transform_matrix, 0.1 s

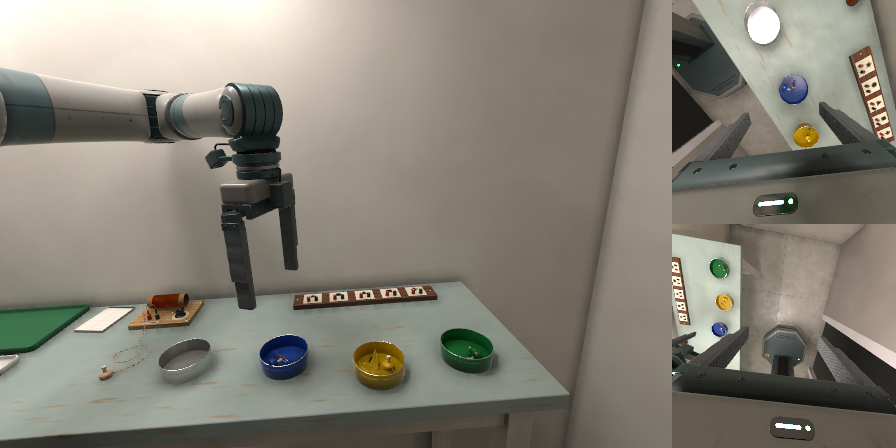R 596 89 504, 0 0 -100, 0 -100 0, 128. L 402 432 189, 0 0 -100, 36 93 0, 128. Camera 500 -37 405, 2 96 -27, 100 -4 -6
right matrix: 1.000 0.000 -0.002 0.596 0.000 -1.000 -0.002 0.089 -0.002 0.002 -1.000 0.504; gripper: 0.128
left matrix: -0.931 0.364 -0.002 0.402 0.364 0.931 0.000 0.432 0.002 -0.001 -1.000 0.189; gripper: 0.128

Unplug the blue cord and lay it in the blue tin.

done
